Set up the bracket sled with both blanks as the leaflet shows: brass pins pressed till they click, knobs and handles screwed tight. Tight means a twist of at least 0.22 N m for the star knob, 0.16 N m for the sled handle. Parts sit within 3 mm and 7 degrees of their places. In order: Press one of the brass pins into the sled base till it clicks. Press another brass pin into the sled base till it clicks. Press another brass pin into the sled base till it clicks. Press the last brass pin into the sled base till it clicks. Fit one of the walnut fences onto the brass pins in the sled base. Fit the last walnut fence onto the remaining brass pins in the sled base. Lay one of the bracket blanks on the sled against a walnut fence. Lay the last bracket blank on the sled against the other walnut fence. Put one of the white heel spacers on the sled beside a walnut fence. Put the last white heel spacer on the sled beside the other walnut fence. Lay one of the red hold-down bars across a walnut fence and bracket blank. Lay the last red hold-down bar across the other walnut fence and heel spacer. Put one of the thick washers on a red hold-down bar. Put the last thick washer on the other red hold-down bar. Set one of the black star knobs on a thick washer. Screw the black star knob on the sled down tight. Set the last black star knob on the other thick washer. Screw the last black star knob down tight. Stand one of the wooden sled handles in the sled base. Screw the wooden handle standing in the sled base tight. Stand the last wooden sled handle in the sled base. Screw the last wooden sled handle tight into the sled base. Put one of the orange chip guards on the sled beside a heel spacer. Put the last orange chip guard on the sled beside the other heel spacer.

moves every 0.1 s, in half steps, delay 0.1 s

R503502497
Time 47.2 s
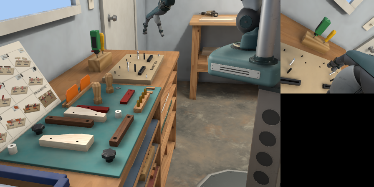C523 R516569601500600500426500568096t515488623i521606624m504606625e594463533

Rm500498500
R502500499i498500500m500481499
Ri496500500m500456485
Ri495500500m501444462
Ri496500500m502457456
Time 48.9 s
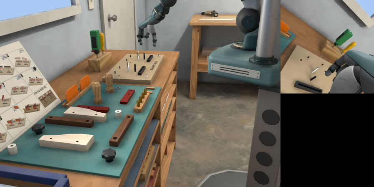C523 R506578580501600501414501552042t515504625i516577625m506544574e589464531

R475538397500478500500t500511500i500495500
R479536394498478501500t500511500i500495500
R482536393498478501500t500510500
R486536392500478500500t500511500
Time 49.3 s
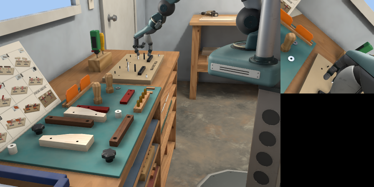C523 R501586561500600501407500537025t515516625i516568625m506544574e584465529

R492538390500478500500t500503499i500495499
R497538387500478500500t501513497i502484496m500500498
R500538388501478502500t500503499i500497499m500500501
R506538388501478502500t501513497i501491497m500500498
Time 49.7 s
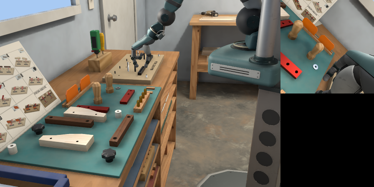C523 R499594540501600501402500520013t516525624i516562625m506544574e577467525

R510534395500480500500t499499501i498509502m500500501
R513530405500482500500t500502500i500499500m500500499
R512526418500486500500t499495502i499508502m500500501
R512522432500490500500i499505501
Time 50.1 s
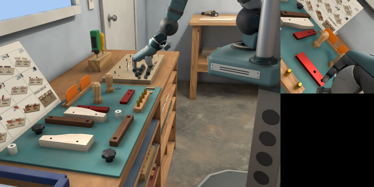C523 R501602522500600501400500504006t516531623i516560624m506544573e571470520

R509514450500494500500
hold
hold
R503500481
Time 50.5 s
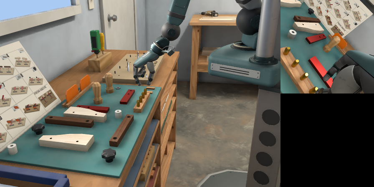C523 R502605515500600500400500498011t515528624i515565625m506544574e569471517

hold
R505514482
R509534481502500501500
R509542481
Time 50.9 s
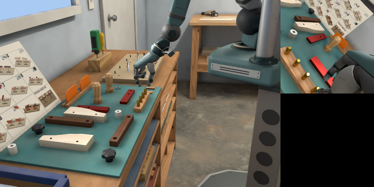C523 R502606515500600500400500498011t515528624i515565625m506544574e568471517

R505538482
R504526484
R504512484
hold
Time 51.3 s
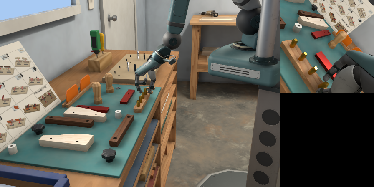C523 R503613515500600500400500498011t515528624i515565625m506544574e561476517

hold
hold
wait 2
R502502479500500500500
R504502476
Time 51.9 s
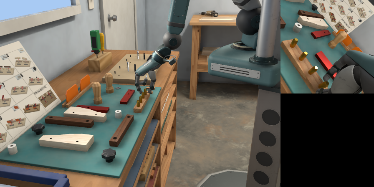C523 R503613515500600500400500498011t515528624i515565625m506544574e561476517

R504502476
R504500478
R503500481
hold
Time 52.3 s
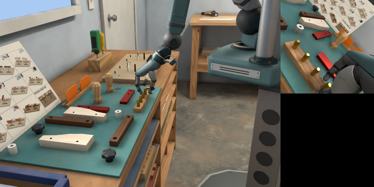C523 R503613513500600499400500497011t515528624i515565625m506544574e561476516

hold
R501502489
R500502494502502501500
R502502491
hold
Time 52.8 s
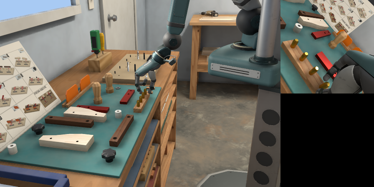C523 R503614515499600500400499498011t515528624i515565625m506544574e560476517

hold
R503500487
hold
hold
R502500485
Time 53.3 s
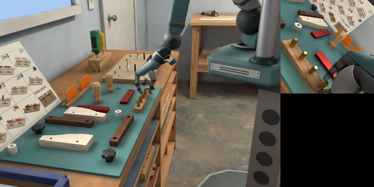C523 R503613515499600500400499498011t515528624i515565625m506544574e561476517

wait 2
Rt500505500i500496500
hold
Rt500505500i500495500
Rt500504500i501495500
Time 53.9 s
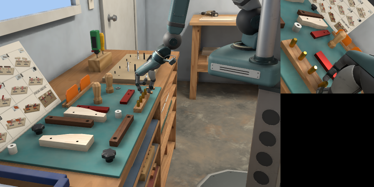C523 R503613515499600500400499498006t515532624i515562625m506544574e561476517

Rt500504500i501495500
Rt500504500i501495500
Rt500502499i500497499
Rt501508497i501492497m500500498
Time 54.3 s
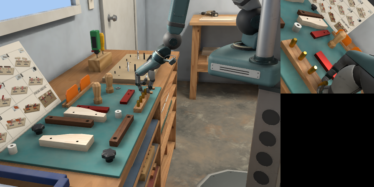C523 R503613515499600500400499498002t515535625i516558626m506544574e561476517

Rt501514495i502486494m500500497
Rt502517494i503485494
Ri503485494m500500497
Rm500500497
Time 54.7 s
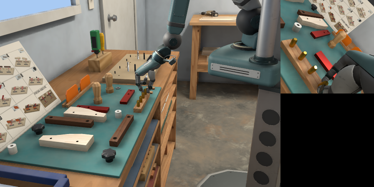C523 R503613515499600500400499498000t515536624i517557625m506544571e561476517

Rm500500497
Rm500500497
hold
R502496485m500500497
R501474498502504499500
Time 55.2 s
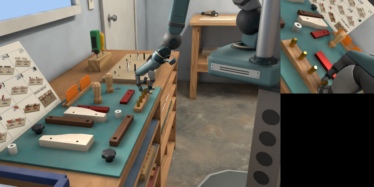C523 R503613515499600500400499498000t515536624i517557625m506544567e561476517

R502450514502510499500m500500497
R504448543500518500500
R503462570500524500500
R505472586502528499500m500501498
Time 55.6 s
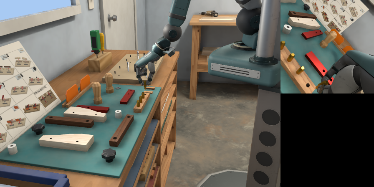C523 R503606520499600500400499503000t515536624i517557625m506544565e569471520

R511476590502528499500
R520478592502528499500
R525480595502530499500
R529484596502530499500
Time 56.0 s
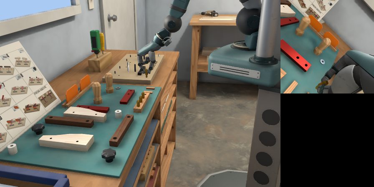C523 R506599543500600499403500525000t515536624i517557625m506545563e576468527

R533484597502530499500
R542486596502530499500
R548486597502530499500
R554488595502530499500
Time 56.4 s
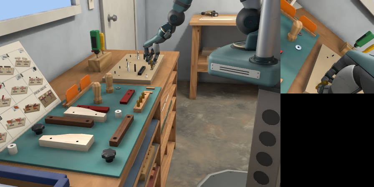C523 R513595563499600499411500546000t515536624i517557625m506545562e583466532

R559492593502528499500
R566494594502528499500
R572496592502530499500
R579498588502530499500t503516494
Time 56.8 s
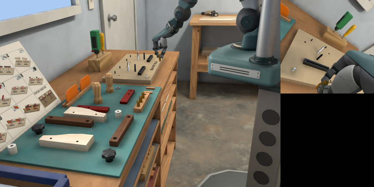C523 R525593583499600499423500564000t515536624i517557625m506545562e588465536

R584500584502530499500
R589500581502530499500
R594502575502528499500
R601502571502528499500
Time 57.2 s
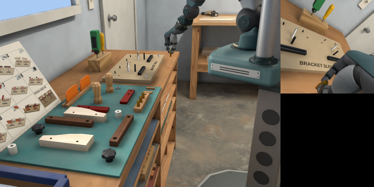C523 R540592600499600500440500580000t516536624i517557625m506545562e593465540

R604502566502530499500
R608502561502530499500
R613502556502530499500
R618502550500528500500
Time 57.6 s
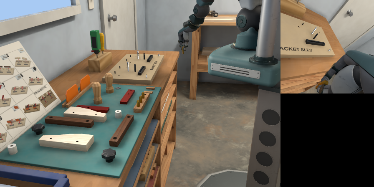C523 R559592613499600500458499591000t516536624i517557625m506545562e599465544

R623502545500528500500
R625502538502528499500
R627504531502528499500
R631504523500528500500
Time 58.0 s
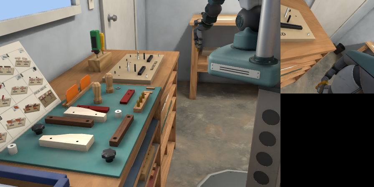C523 R578592621499600501477499597000t516536624i517557625m506545562e604465546

R633504517500530500500
R634504510502528499500
R634504504502528499500
R638506495500528500500
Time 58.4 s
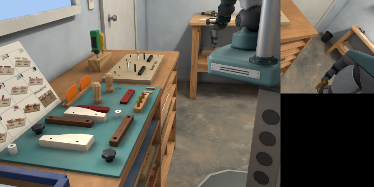C523 R604593625499600502501498600000t516536624i517557625m506545562e611465547

R638506488500528500500
R636506481502528499500t504515495
R634506475502528499500
R624506469500526500500
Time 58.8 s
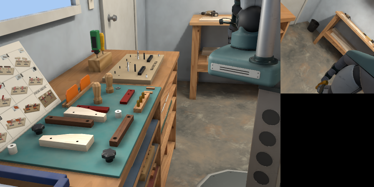C523 R627594624500600502523498597000t516536624i517557625m506545562e617466548

R611506467500522500500
R593504468502516499500
R577504472502512499500
R554504479500506500500
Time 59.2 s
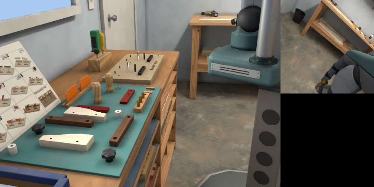C523 R645594619500600503540498592000t518536624i517557625m506545562e623466547

hold
R527502486
Rt501516494
R524502489501500502500
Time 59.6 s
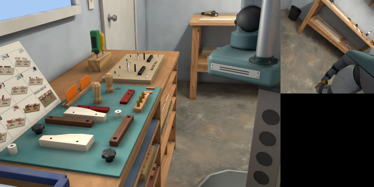C523 R649595618501600502543498590000t518536624i517557625m506545562e624466547

B500500503
B501500508
B501500513
B501500519
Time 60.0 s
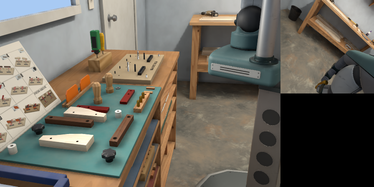C523 R648595618501600502542498591000t517536624i517557625m506545562e624466547

B501500524
R522500490 B502500530
B503500534
B503500539
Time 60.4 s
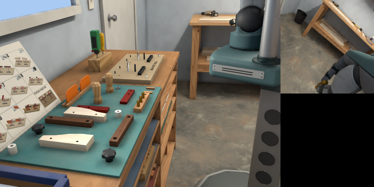C523 R639595620500600502535498593000t517536624i517557625m506545562e621466547

B503500544
B503500549
B504500553
R521502494 B504500557
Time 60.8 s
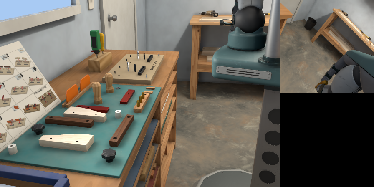C523 R623595622500600502523498597000t517536624i517557625m506545562e614466548

B504500561
B505501565
B505501568
B505501571
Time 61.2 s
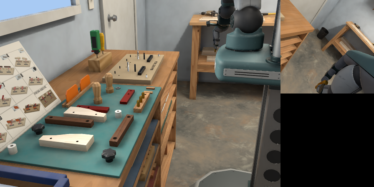C523 R600595622500600502504498600000t517536624i517557625m506545562e605466547

R525500499501498502500t501515495 B505501574
B506501576
B505501581
B504501586
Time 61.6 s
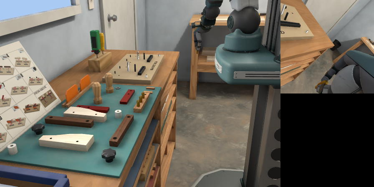C523 R577594617499600502485498599000t517536624i517557625m506545562e595466543

B504501586
R523502508 B505501584
B506501584
B507501584
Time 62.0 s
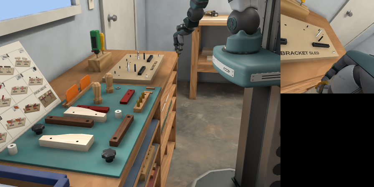C523 R546595601499600502457498590000t517536624i517557625m506545562e585466537

B507501585
B506501584
B506501583
B506501583
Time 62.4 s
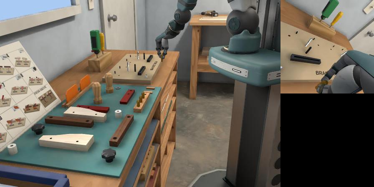C523 R524595583498600500435498576000t517536624i517557625m506545562e577466527

B506501582
B506501580
B505501579
B505501576
